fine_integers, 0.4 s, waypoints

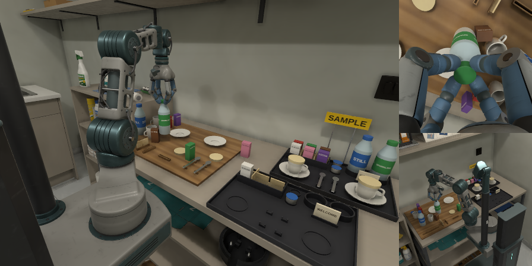R 493 280 1087, 0 0 -100, 31 95 0, 23, tips 0 -22 157, 21 0 157, 0 20 157, -21 0 157. Base. Camera -156 -414 1319, 74 55 -39, 60 -80 3
49297,28043,108729,4886,31014,11,2291,0,-2192,15669,2098,0,15670,0,1999,15676,-2103,0,15679,0,0,0

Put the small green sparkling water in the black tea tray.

49729,25464,111993,5011,30994,5,795,0,-323,14721,-663,0,14019,0,-781,14009,671,0,14049,1,0,1
